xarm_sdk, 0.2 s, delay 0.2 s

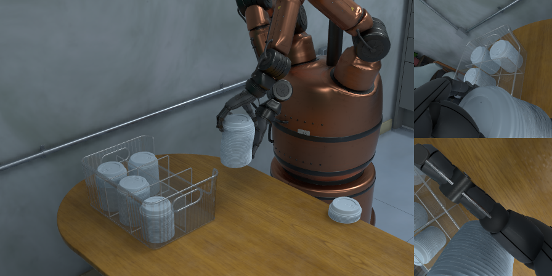R 530 73 788, 99 5 -12, -12 -6 -99, 55, tips 103 1 27, 20 68 88, 4 71 94, -11 67 89. L 538 82 859, -1 0 -100, -79 61 1, 81, tips 12 16 100, 18 -92 103, 3 -84 105, -11 -83 102. Camera 1686 1253 1615, -59 -67 -44, -74 67 -2
right.set_servo_cartesian([529.9, 72.9, 788.1, -96.9, -2.9, -87.0])
right.set_gripper_position(583)
right.move_thumb(102.7, 1.3, 26.6)
right.move_index(19.6, 67.9, 88.4)
right.move_middle(4.0, 70.5, 93.5)
right.move_ring(-11.5, 67.0, 89.3)
left.set_servo_cartesian([538.2, 81.7, 859.0, 179.6, -0.1, -127.6])
left.set_gripper_position(850)
left.move_thumb(11.9, 16.4, 100.2)
left.move_index(18.0, -91.9, 103.2)
left.move_middle(3.0, -84.4, 105.2)
left.move_ring(-10.7, -83.1, 101.7)

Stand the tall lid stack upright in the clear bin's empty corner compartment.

right.set_servo_cartesian([592.6, 42.2, 802.3, -97.6, -2.7, -86.0])
right.set_gripper_position(580)
right.move_thumb(102.9, 0.9, 25.9)
right.move_index(19.6, 67.4, 88.4)
right.move_middle(4.0, 70.4, 93.5)
right.move_ring(-11.3, 66.3, 88.9)
left.set_servo_cartesian([601.1, 52.7, 872.0, 179.7, 0.0, -126.7])
left.set_gripper_position(806)
left.move_thumb(11.6, 13.6, 101.0)
left.move_index(18.0, -89.4, 104.2)
left.move_middle(3.1, -82.4, 105.3)
left.move_ring(-10.5, -81.8, 101.9)
